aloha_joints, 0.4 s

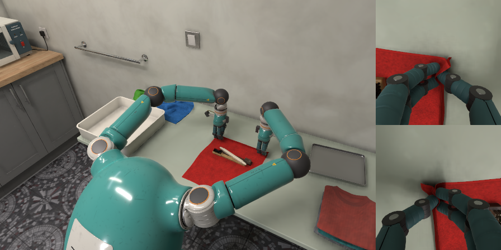R joints 128 71 -86 85 103 -89 -138, 599 -249 23, 1 0 -100, -100 0 -1, 0, tips 0 -9 146, 12 4 146, -12 4 147. L joints 142 33 -98 65 -65 83 59, 593 -25 24, 1 0 -100, 100 1 1, 0, tips 0 7 146, 12 -6 147, -12 -5 147. Torso joints 276. Base. Camera -307 -515 899, 63 48 -61, 57 -82 -6
[2.474, 0.571, -1.708, 1.140, -1.141, 1.444, 1.033, 0.00, 0.000, 0.007, 0.146, 0.012, -0.006, 0.147, -0.012, -0.005, 0.147, 2.242, 1.246, -1.498, 1.491, 1.802, -1.551, -2.413, 0.00, 0.000, -0.009, 0.146, 0.012, 0.004, 0.146, -0.012, 0.004, 0.147, 0.276, 0.000, 0.000, 0.000]

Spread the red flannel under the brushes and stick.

[2.502, 0.589, -1.696, 1.164, -1.129, 1.470, 1.047, 0.00, 0.000, -0.008, 0.138, 0.012, 0.006, 0.141, -0.012, 0.007, 0.141, 2.267, 1.261, -1.479, 1.506, 1.814, -1.589, -2.401, 0.00, 0.000, 0.006, 0.139, 0.012, -0.006, 0.142, -0.012, -0.007, 0.141, 0.276, 0.000, 0.000, 0.000]
